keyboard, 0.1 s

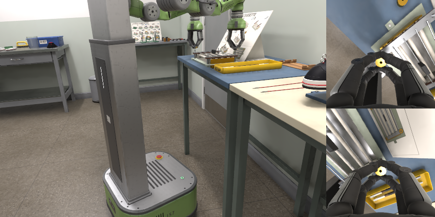R 386 146 1289, 0 100 0, 95 0 -32, 0, tips 19 -2 146, 18 5 146, -18 3 146, -18 -4 146. L 193 146 1489, 0 100 0, 85 0 -53, 0, tips 19 4 146, 18 -2 146, -18 -3 146, -18 3 146. Base. Camera 1055, -2 35 94, 100 6 0

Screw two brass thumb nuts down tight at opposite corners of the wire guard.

R> a1 f4 thumb 0 3 -2 index 0 -4 -2 middle 0 -4 -2 ring 0 4 -2 L> f3 e1 thumb 0 -2 -1 index 0 4 -2 middle 0 4 -2 ring 0 -3 -2
